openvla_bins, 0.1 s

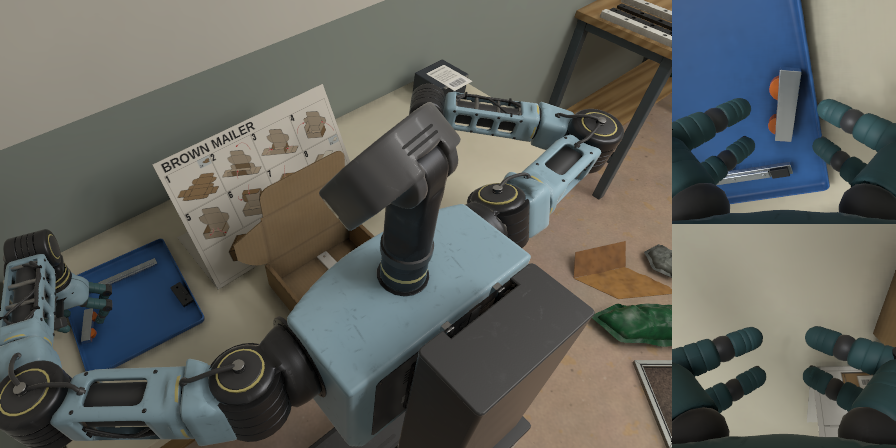R 181 -83 1142, 2 66 76, -79 47 -39, 29, tips 19 -22 109, 19 23 109, -19 23 109, -19 -23 109. L -510 193 1020, 2 66 75, -95 24 -18, 48, tips 19 32 116, 19 -32 116, -19 -33 116, -19 33 116. Base. Camera 1720, -2 -66 -75

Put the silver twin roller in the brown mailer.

128 128 128 128 128 128 66 128 128 128 128 128 128 128 128 128 128 128 128 128 131 131 129 128 129 98 128 131 131 128 125 131 128 125 131 128 131 131 128 128 128
